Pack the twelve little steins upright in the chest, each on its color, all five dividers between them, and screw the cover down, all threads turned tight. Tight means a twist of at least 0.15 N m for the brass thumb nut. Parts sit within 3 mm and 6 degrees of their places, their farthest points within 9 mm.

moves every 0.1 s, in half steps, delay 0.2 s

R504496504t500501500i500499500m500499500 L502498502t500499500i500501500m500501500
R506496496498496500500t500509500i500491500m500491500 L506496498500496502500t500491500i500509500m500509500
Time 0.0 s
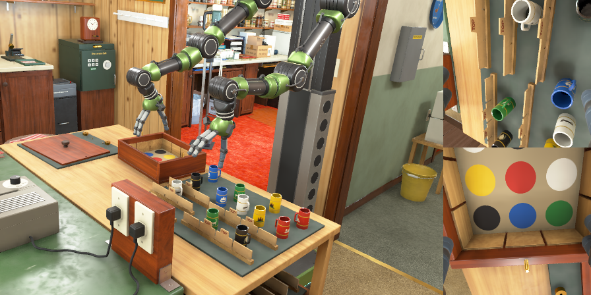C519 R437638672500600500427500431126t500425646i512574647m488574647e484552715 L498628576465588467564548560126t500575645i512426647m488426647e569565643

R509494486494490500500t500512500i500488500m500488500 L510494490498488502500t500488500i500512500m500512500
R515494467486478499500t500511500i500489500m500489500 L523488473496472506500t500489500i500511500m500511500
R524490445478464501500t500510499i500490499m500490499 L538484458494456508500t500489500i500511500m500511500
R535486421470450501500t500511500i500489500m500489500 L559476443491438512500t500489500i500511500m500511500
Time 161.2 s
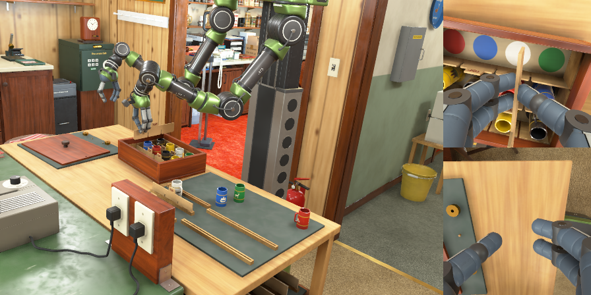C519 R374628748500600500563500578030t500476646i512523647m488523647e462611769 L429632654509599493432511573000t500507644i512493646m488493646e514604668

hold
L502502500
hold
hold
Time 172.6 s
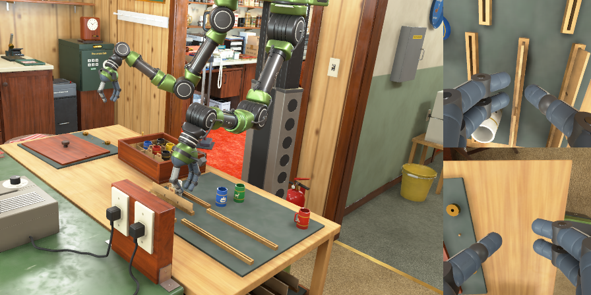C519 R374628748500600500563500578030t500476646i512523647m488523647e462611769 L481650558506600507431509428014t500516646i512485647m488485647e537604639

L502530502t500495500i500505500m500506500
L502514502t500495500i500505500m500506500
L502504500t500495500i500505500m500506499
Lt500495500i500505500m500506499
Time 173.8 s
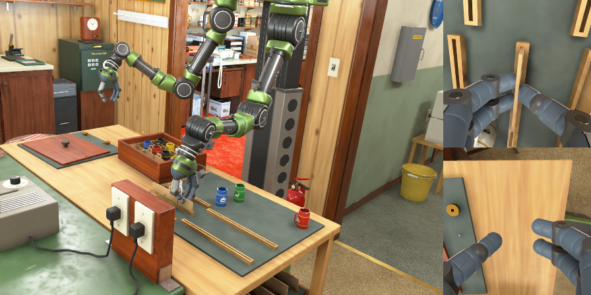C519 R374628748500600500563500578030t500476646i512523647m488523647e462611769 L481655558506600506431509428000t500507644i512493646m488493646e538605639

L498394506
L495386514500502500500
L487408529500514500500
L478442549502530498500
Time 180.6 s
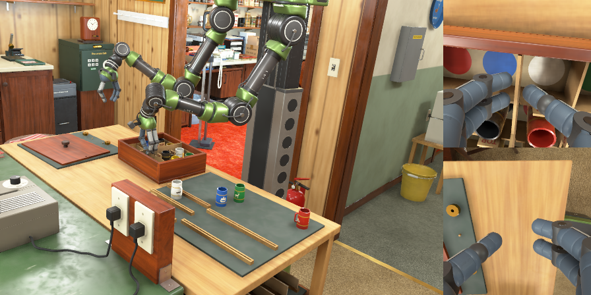C519 R374628748500600500563500578030t500476646i512523647m488523647e462611769 L438649643510599493434511575011t500515645i512487646m488486647e524609666

L512440507504500502500t500495500i500504500m500505500
L523452517511500513500t500494500i500504500m500505500
L535472526521500523500t500494500i500504500m500505500
L547490534527500529500i500504500m500505500
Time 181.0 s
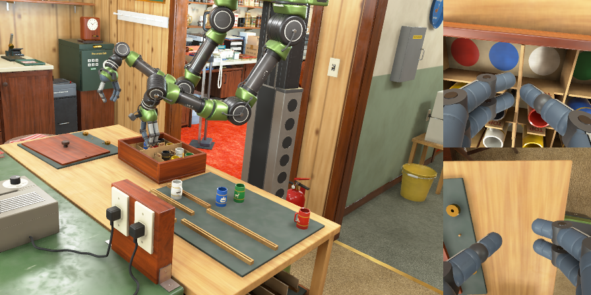C519 R374628748500600500563500578030t500476646i512523647m488523647e462611769 L440640645507600495434508575001t500510646i512491646m488491647e524609665

L548496536531498529500t500498499i500501500m500501499
L545502534529498527500t500495498i500503499m500504499
L539508530525498523500t500491496i500506498m500507497
L525518521515500515500t500487494i500509496m500510496
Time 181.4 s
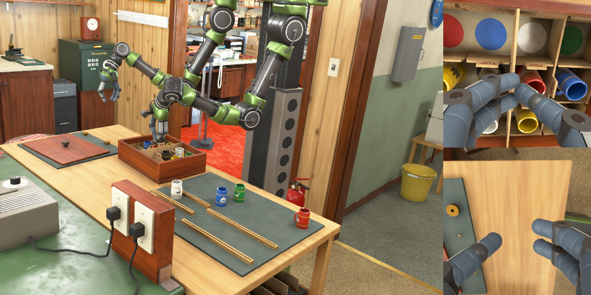C519 R374628748500600500563500578030t500476646i512523647m488523647e462611769 L447639651489599513434483574000t500505645i512494646m488495646e538615668

L514528511t500494497i500504498m500505498
L504534504t500499500i500501500m500501500
L502536500
L504536498
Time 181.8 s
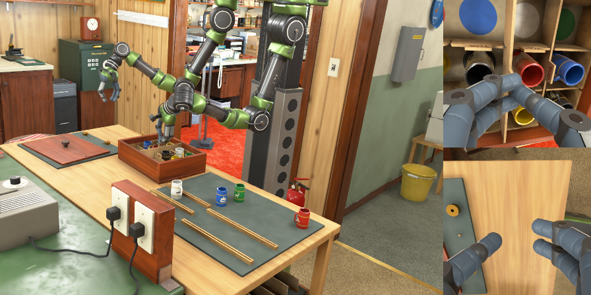C519 R374628748500600500563500578030t500476646i512523647m488523647e462611769 L450643654483597519436474572000t500503645i512496646m488496646e544617670

L504534500t500499499i500501500
L502528498i500499500
L502522500
Lt500497499i500501500m500501499
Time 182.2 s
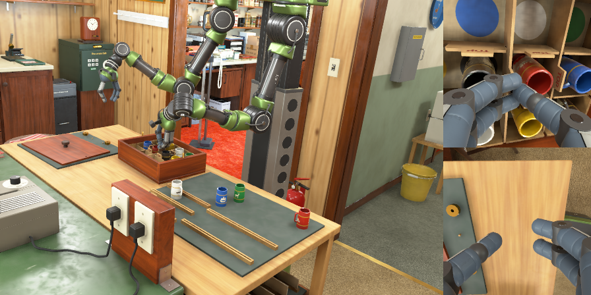C519 R374628748500600500563500578030t500476646i512523647m488523647e462611769 L450648654483597519436474572000t500505645i512496646m488497646e545617671

Lm500501500
Lt500497499
hold
hold
Lt500498499i500499500m500499500
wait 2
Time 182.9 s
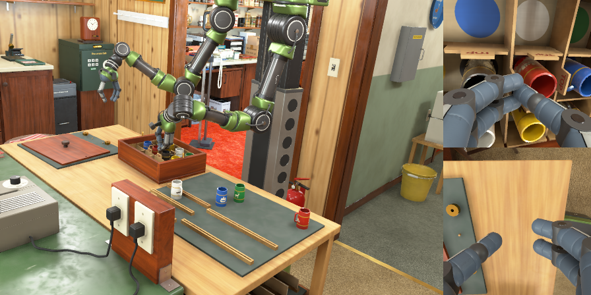C519 R374628748500600500563500578030t500476646i512523647m488523647e462611769 L450649654483597519436474572000t500505645i512497645m488498645e545617671

L502492500
L502474498i500500501
L507444486
L511422472500498500500i500501500
L516432461500484498500t500505501i500494501m500494501
L518456453498470494500t500518501i500484501m500482501
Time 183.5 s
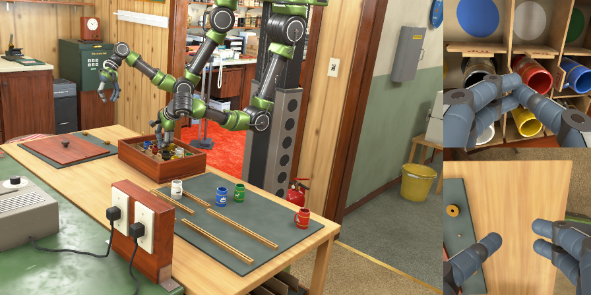C519 R374628748500600500563500578030t500476646i512523647m488523647e462611769 L450643652483597519436474572000t500505645i512495646m488496646e544617670

L523480437498458492500t500521501i500475501m500474501
L527492423498452490500t500522500i500479500m500478500
L532498409498450490500m500487500
L532500403499448488500
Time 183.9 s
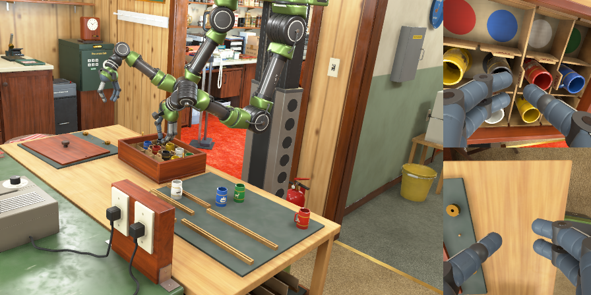C519 R374628748500600500563500578030t500476646i512523647m488523647e462611769 L453636643483597516422477559027t500522646i512478647m488477647e544617668

L532498401496448490500
L532498401496448490500
L534498401496448490500
L534500401497448488500
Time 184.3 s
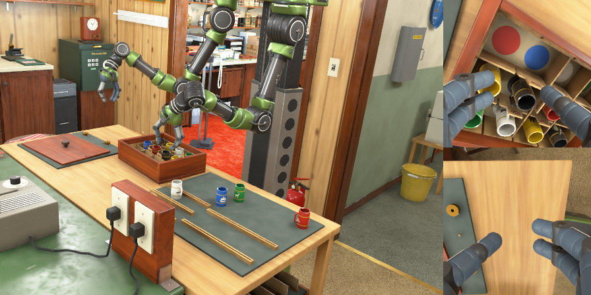C519 R374628748500600500563500578030t500476646i512523647m488523647e462611769 L459636625486599510406483531046t500532646i512469647m488469647e545616665

L534500401499448488500
L532498401496448490500
L532498401496448490500
L532500403497448488500
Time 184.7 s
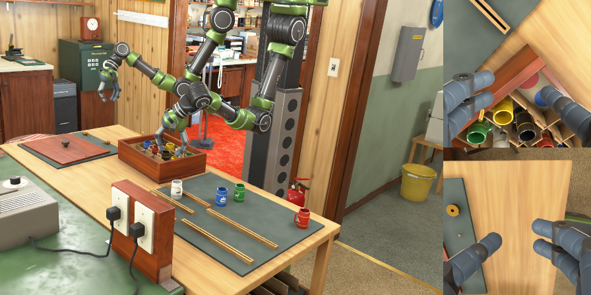C519 R374628748500600500563500578030t500476646i512523647m488523647e462611769 L464636607490599505400491499046t500532646i512469647m488469647e544615660

L530498409497448488500
L528502417496450490500
L523512433496460492500
L520522447498472494500
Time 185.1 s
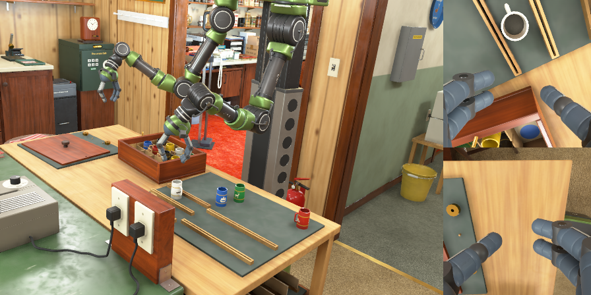C519 R374628748500600500563500578030t500476646i512523647m488523647e462611769 L469636590497600501406497467046t500532646i512469647m488469647e541612654

L513534467
L509536480
L504526492498498500500
hold
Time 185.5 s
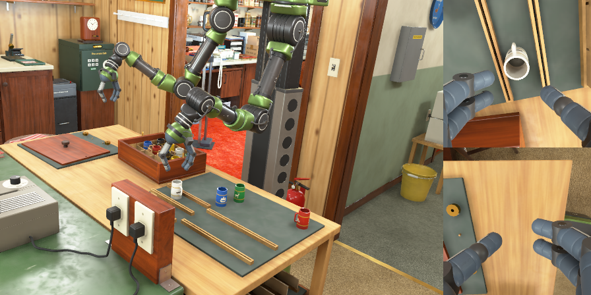C519 R374628748500600500563500578030t500476646i512523647m488523647e462611769 L472641581500600501412500453046t500532646i512469647m488469647e541612652

hold
hold
hold
hold
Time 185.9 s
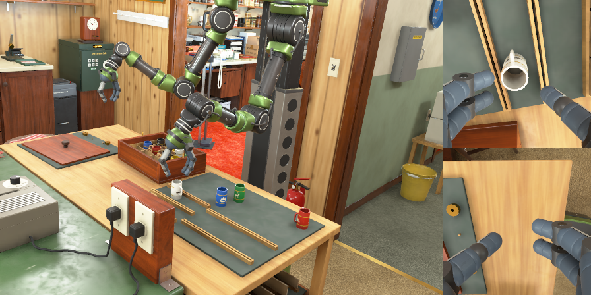C519 R374628748500600500563500578030t500476646i512523647m488523647e462611769 L472643580500600500412500452046t500532646i512469647m488469647e541612652

hold
L502500502
hold
hold
L502498502
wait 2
L502508502
L502520502
L504534502
L504540502
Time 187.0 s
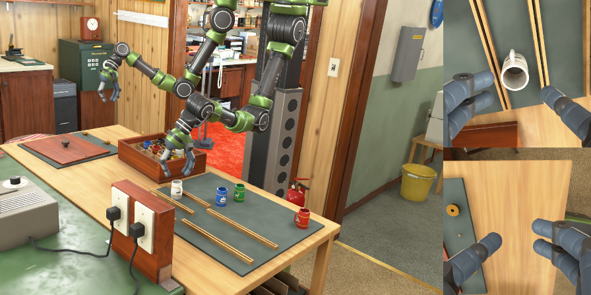C519 R374628748500600500563500578030t500476646i512523647m488523647e462611769 L472645580500600500412500452046t500532646i512469647m488469647e541612653

L504540502
L502532502t500495500i500504500m500505500
L502520500i500505500m500506500
L502510500t500494500i500505500
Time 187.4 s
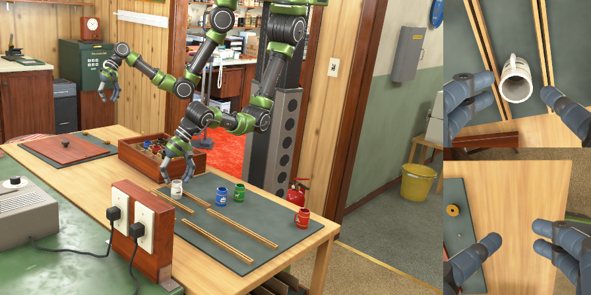C519 R374628748500600500563500578030t500476646i512523647m488523647e462611769 L473652580500600500412500452045t500531646i512470647m488470647e542613654

Lt500494500i500505500m500506500
Lt500494500i500505500m500506500
Lt500494500i500505500m500506500
Lt500499500i500502500m500502500
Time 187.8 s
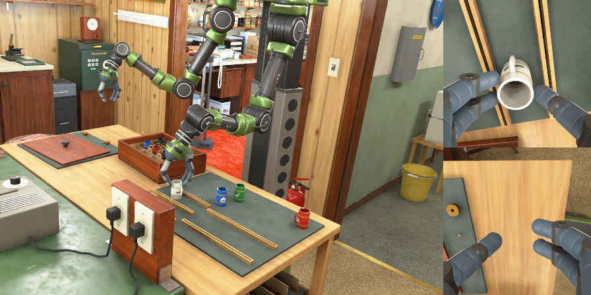C519 R374628748500600500563500578030t500476646i512523647m488523647e462611769 L473653580500600500412500452031t500524646i512476647m488477647e543613655

Lt500495498i500504499m500504499
L502496502t500490496i500507497m500508497
L502484502t500486494i500510496m500511496
L502466500t500487496i500510497
L502432500i500511497
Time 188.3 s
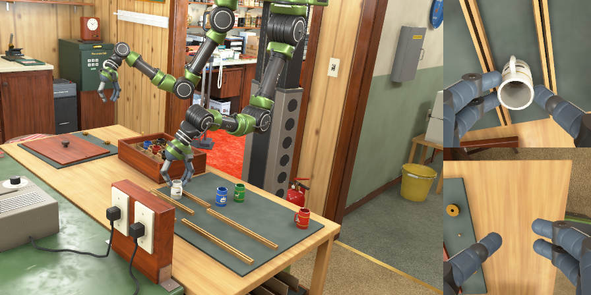C519 R374628748500600500563500578030t500476646i512523647m488523647e462611769 L473653580500600500412500452027t500522645i512477646m488478647e543613655

L500408502
L493400512500502500500
L487414525500506500500
L474444547500518500500
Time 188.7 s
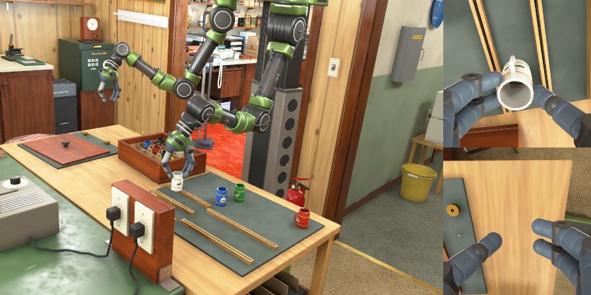C519 R374628748500600500563500578030t500476646i512523647m488523647e462611769 L473641580500600500412500452027t500522645i512477646m488479647e540612652

L463472566500530500500
L450490586502538500500
L444496598502540500500
L439498603502542500500
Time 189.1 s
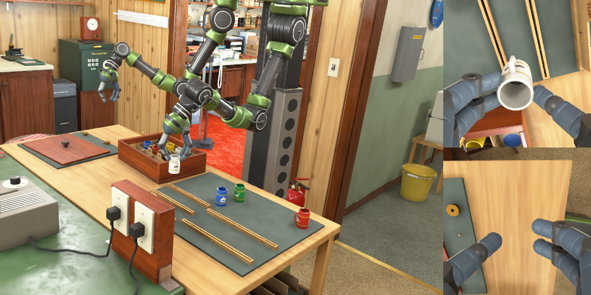C519 R374628748500600500563500578030t500476646i512523647m488523647e462611769 L467632589500600499407500463027t500522645i512477646m488479647e538611654

L439500603500542500500
L439500605500542500500
L439498605500542500500
L437498605502542500500
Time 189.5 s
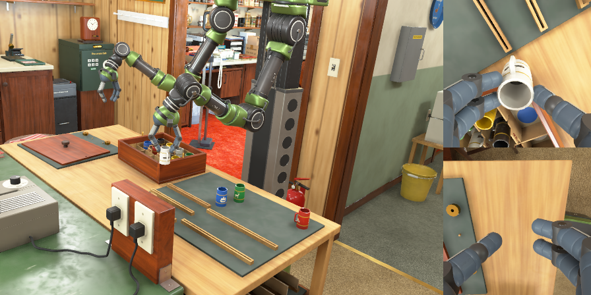C519 R374628748500600500563500578030t500476646i512523647m488523647e462611769 L456632608500600500401500488027t500522645i512477646m488479647e535612659

L437498603502542500500
L439498603502542502500
L439498603502542502500
L442498602500542502500
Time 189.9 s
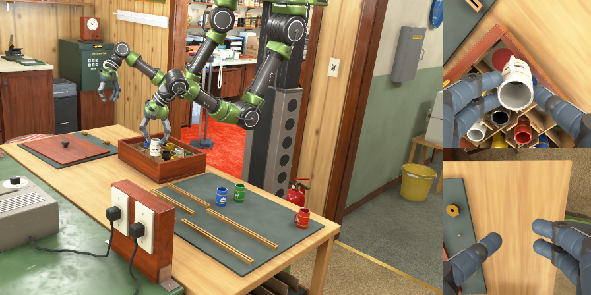C519 R374628748500600500563500578030t500476646i512523647m488523647e462611769 L445632627501600500401501515027t500522645i512477646m488479647e530611663

L446500594500538500500
L459504572502530500500
L474506547502518500500
L489506522
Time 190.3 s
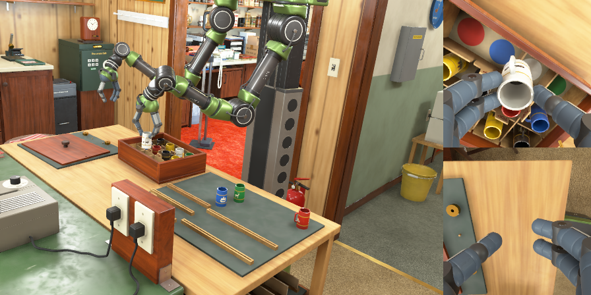C519 R374628748500600500563500578030t500476646i512523647m488523647e462611769 L434632645500600499408501539027t500522645i512477646m488479647e524609667

L498502508500504502500
hold
hold
hold
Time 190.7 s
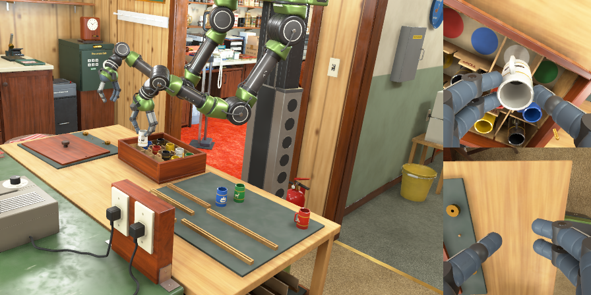C519 R374628748500600500563500578030t500476646i512523647m488523647e462611769 L432633649500600500410500545027t500522645i512477646m488479647e524609668

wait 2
L504498498
hold
L504498498
hold
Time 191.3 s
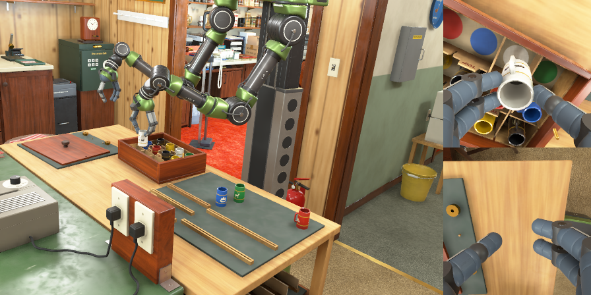C519 R374628748500600500563500578030t500476646i512523647m488523647e462611769 L432633649500600500411500545027t500522645i512477646m488479647e524609668

hold
L502514500500500498500
L502532500500500496500
L502556500
L504572500
